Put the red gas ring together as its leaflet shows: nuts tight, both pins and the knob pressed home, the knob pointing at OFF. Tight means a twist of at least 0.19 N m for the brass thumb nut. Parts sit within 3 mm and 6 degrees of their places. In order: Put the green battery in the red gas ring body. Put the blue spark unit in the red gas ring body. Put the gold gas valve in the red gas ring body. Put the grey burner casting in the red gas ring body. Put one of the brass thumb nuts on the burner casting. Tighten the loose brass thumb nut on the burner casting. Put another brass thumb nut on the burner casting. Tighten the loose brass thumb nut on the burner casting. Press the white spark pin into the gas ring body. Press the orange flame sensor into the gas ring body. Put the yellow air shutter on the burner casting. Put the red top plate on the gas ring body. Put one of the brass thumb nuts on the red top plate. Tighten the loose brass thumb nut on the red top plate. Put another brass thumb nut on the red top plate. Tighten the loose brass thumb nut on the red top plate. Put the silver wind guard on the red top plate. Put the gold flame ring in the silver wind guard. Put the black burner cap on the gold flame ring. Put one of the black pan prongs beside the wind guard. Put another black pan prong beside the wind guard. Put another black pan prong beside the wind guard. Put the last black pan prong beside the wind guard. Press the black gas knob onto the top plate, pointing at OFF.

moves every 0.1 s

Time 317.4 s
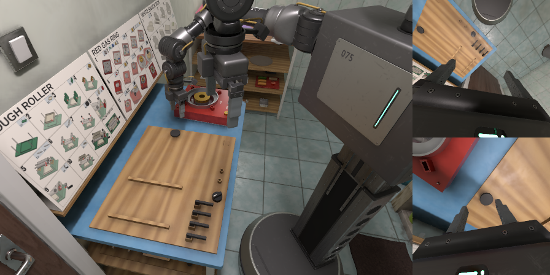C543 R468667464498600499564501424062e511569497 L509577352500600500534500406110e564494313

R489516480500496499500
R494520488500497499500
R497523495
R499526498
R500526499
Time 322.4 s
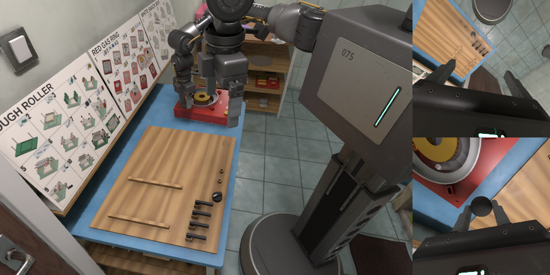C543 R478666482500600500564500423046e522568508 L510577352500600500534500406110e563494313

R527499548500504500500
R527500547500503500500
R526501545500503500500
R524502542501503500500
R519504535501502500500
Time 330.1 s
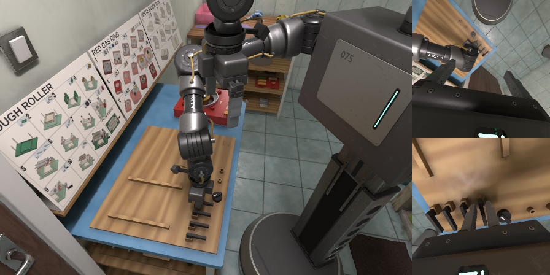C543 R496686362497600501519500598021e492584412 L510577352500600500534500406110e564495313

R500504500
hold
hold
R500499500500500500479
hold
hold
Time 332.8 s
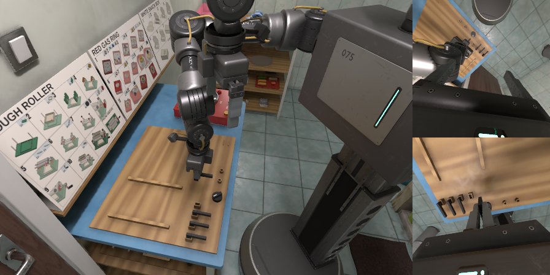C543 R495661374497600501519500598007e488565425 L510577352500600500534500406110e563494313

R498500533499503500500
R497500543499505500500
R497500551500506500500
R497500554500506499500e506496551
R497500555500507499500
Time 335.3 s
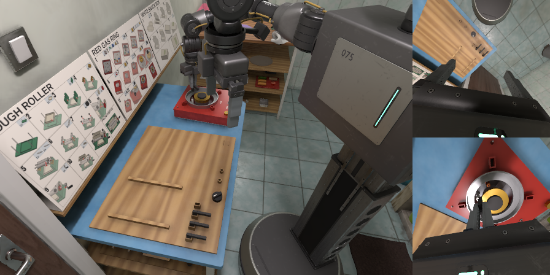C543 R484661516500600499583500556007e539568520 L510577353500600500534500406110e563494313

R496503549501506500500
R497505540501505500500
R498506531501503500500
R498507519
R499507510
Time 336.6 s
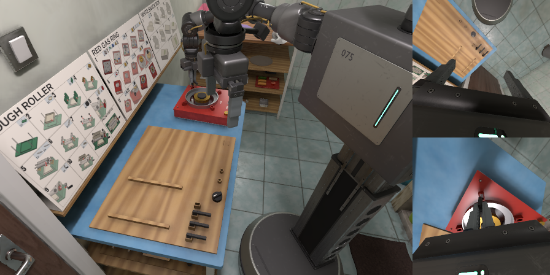C543 R482666534500600500586500551007e535569517 L510577353500600500534500406110e563494313

R502507501
R502508501
R501507501
R500505500
R501504499
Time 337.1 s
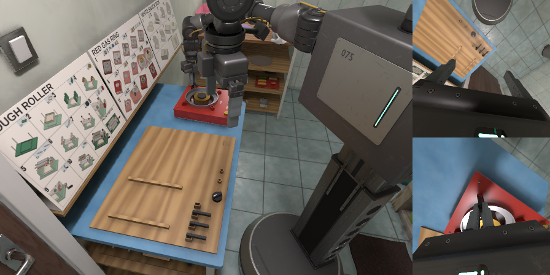C543 R483670534500600500586500550007e534570517 L510577353500600500534500406110e563494313

hold
hold
R500500500
hold
hold
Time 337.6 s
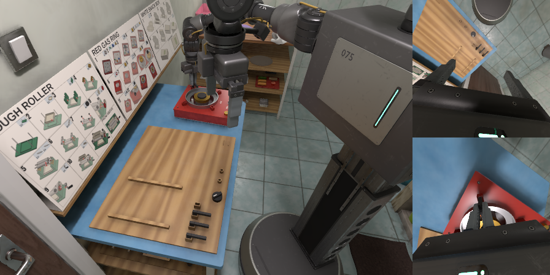C543 R483670534500600500586500550007e534571517 L510577353500600500534500406110e563494313

R500503499
R500507499
R500508500
R500506500
hold
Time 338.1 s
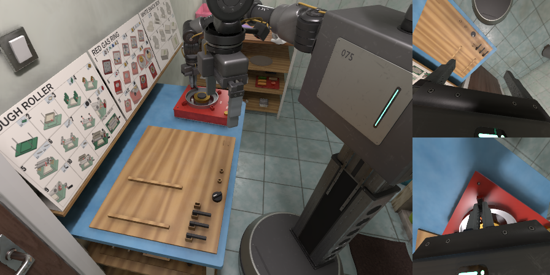C543 R483673534500600500586500550007e533572516 L510577353500600500534500406110e563494313

hold
hold
R500499500500500500514
R500500500500500500511
hold
hold
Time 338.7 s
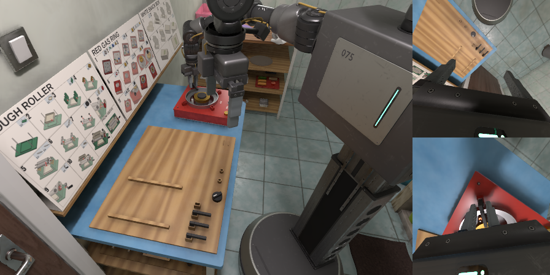C543 R483673534500600500586500550018e533572516 L510577352500600500534500406110e563494313

hold
hold
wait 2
R501491499
R501482498
R501478493
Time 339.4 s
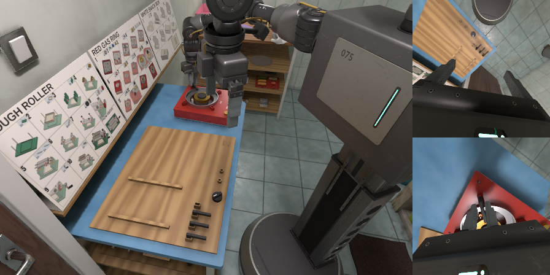C543 R483669534500600500586500550018e534571517 L509577353500600500534500406110e563494313

R501478486500499500500
R501481477500497500500
R502485469500497500500
R502490460500496500500
R503493454499496500500
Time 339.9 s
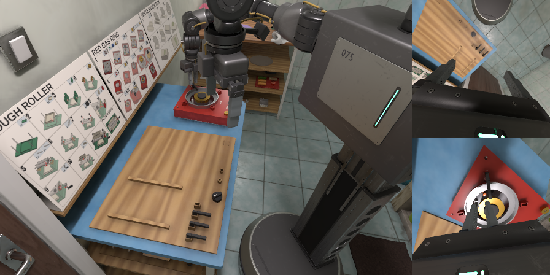C543 R484661518500600500584500555018e540568520 L510577353500600500534500406110e563494313

R503496449499495500500
R503499450500494500500
R501500466
hold
hold
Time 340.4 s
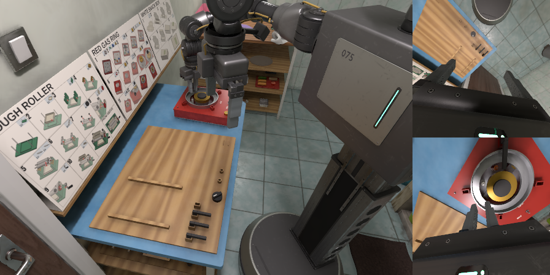C543 R485660501499600500580500560018e538568519 L509577352500600500534500406110e563494313

R501501501
hold
Re501505500 Le500500499
hold
hold
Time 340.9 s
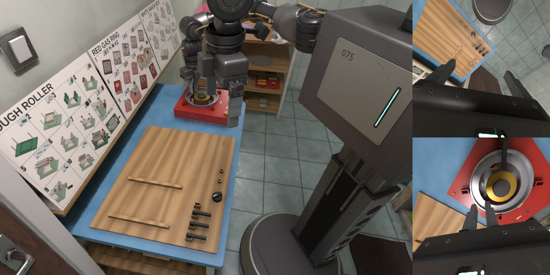C543 R485660502500600500580500560018e538569519 L510577352500600500534500406110e563494313

hold
Re501505500 Le500500500
hold
hold
hold
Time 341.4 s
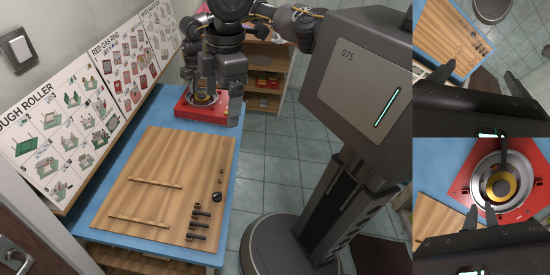C543 R485660502500600500580500560018e539570519 L510577353500600500534500406110e563494313

Re500505499
Re500505499
Re500504499
Re502512500 Le500500500
R501500499500499499503
R501500482500497500500
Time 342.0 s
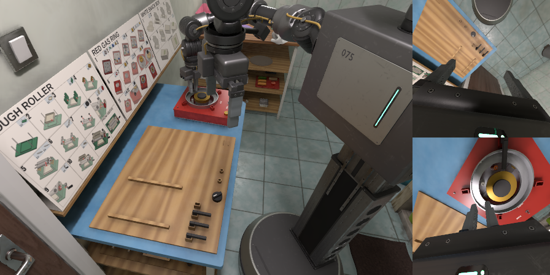C543 R485660501500600500580500560018e539573519 L510577353500600500534500406110e563494313

R502499460500495501500
R502499446500493501500
R503499442500492500500e480512487
R503500443500492500500e473503483
R502499444500492500500e470500480
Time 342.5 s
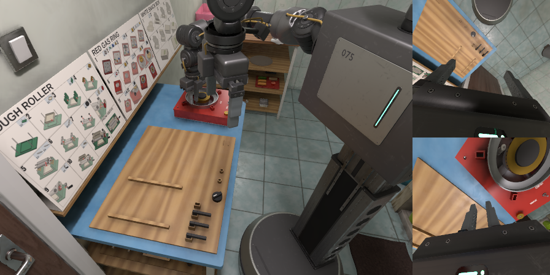C543 R486660475499600500572501570021e531579514 L510577352500600500534500406110e563494313

R503500445500491500500e468502476
R504500445500491500500e467500474
R504500445500491500500e466497471
R503500444500491500500e463496464
R503500443500491500500e463494460
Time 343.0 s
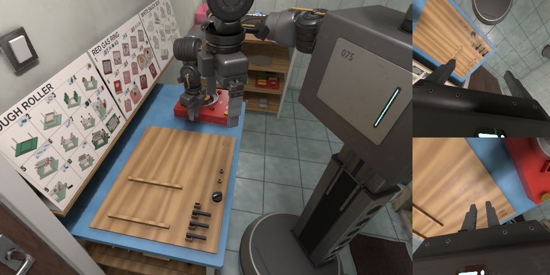C543 R488660446498600500559501580021e513578498 L510577353500600500534500406110e563494313

R503500444500491500500e464488457
R503499444500491500500e465486452
R503499445500491500500
R504500445500492500500
R504500444500492500500
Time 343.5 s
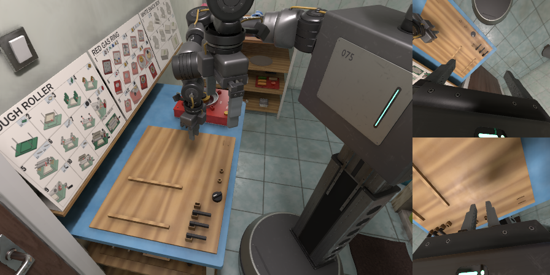C543 R490660416498600501546500589021e496575473 L510577352500600500534500406110e563494313

R503500445500492500500
R503500444500491500500
R503500445500492500500
R503499444500493500500e491498444
R503499445500493501500
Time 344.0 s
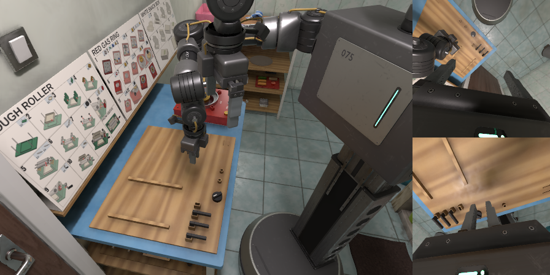C543 R491660387498600501532500595021e488576444 L510577352500600500534500406110e563495313

R503500445500493501500
R503501447499494500500
R503504452499495500500e505500452
R503508459500496501500e506492456
R502512465500497501500e507488460
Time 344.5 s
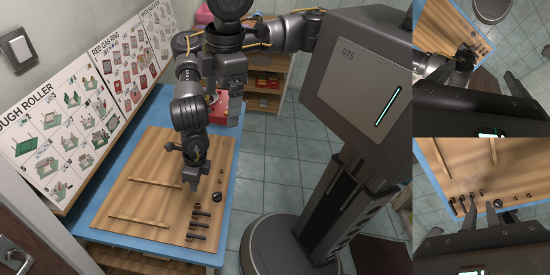C543 R493662360498600501522500598021e490575416 L509577352500600500534500406110e563494313

R501517475e506494470
R500520482499498500500e506502478
R501525491
R500527497
R500525501
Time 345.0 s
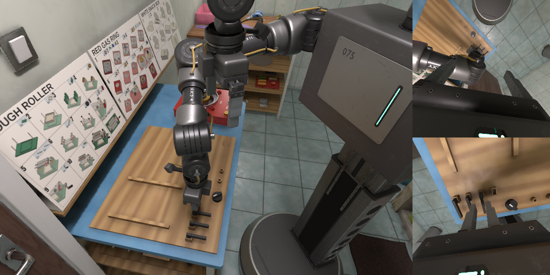C543 R494674352498600500519500598021e493578406 L510577352500600500534500406110e563494313

R499516501
R501507500
R501502500
hold
hold
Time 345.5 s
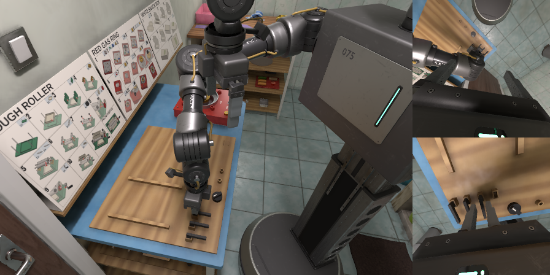C543 R494678352497600500519500598021e493581406 L510577352500600500534500406110e563494313

hold
hold
hold
hold
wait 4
R500506500
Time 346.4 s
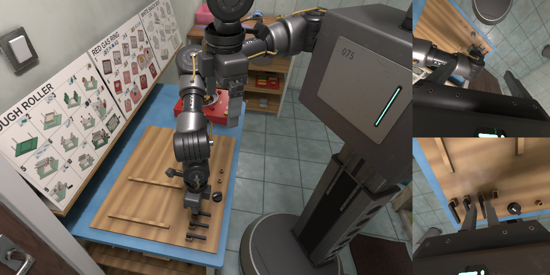C543 R493678352497600500519500598021e493581406 L510577352500600500534500406110e563494313

R500513499500499500500
R501517499
R501517500
R500514500
R500509500
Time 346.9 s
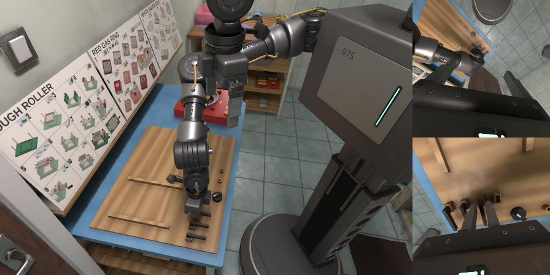C543 R493686352498600500519500598021e495586404 L510577352500600500534500406110e563494313

R500504500
hold
hold
R501500500500500500479
hold
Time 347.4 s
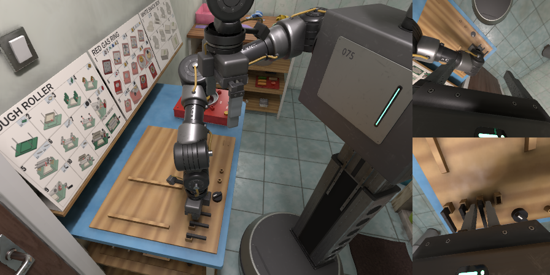C543 R494687352498600500518500598019e495587404 L510577352500600500534500406110e563494313

hold
hold
hold
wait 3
R500493500
R500485500
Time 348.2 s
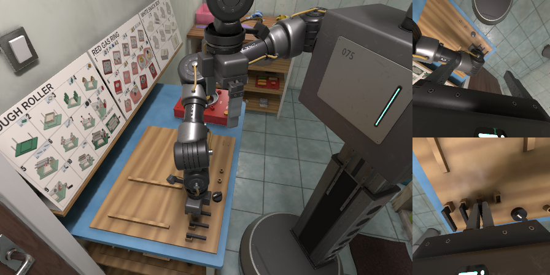C543 R494685352498600500519500598007e495586404 L510577352500600500534500406110e563494313

R500476500
R500469501
R499463505
R499461511e492471512
R498469518
